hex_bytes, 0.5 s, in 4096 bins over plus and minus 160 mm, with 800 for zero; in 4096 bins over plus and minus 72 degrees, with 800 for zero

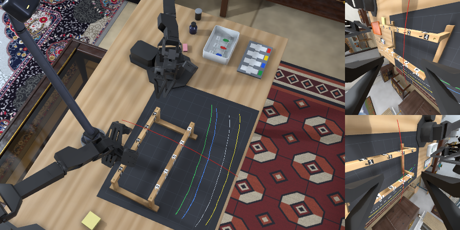R -147 1252 653, 45 69 57, 29 -72 64, 66. L -32 1261 840, -16 63 -76, 34 76 56, 66. Camera 1469, 0 86 51, 100 0 0

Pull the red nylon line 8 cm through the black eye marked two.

done
